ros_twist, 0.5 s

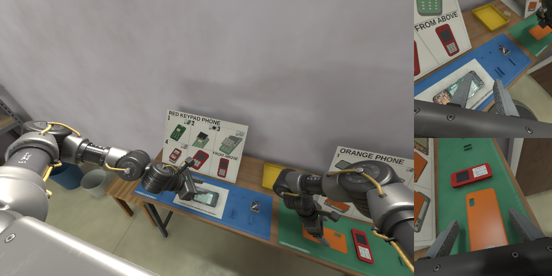R 485 -341 49, -4 -72 -69, -100 6 -1, 87. L 447 150 175, 46 -55 -70, -77 -64 0, 37. Camera 128 26 775, 68 23 -70, 32 -95 0

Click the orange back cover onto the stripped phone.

right_twist: {linear: {x: 0.003, y: -0.019, z: -0.056}, angular: {x: -0.01, y: 0.02, z: 0.02}}
right_gripper: {position: 0.087}
left_twist: {linear: {x: 0.000, y: 0.000, z: 0.000}, angular: {x: 0.00, y: 0.00, z: 0.00}}
left_gripper: {position: 0.037}
